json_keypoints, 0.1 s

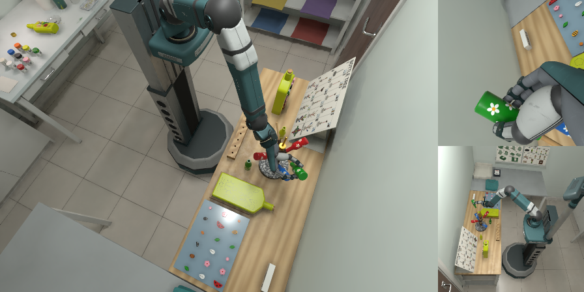R 686 -325 333, 98 6 -19, -7 -77 -63, 28, tips 14 24 124, 21 66 126, 4 67 126. Base. Camera 578 -659 1163, -21 34 -91, 91 42 -6
{"arm": {"points": [568.5, -332.3, 355.2, 687.8, -306.4, 347.9, 684.4, -343.4, 317.7], "thumb": [14.3, 24.0, 124.2], "index": [21.2, 66.4, 125.6], "middle": [4.2, 67.3, 125.5]}, "base": [0.0, 0.0, 0.000]}

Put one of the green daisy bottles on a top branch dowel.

{"arm": {"points": [560.4, -321.5, 340.7, 679.2, -300.7, 329.5, 677.1, -326.1, 308.5], "thumb": [16.3, 35.0, 122.2], "index": [20.9, 59.6, 124.0], "middle": [4.3, 63.4, 124.6]}}
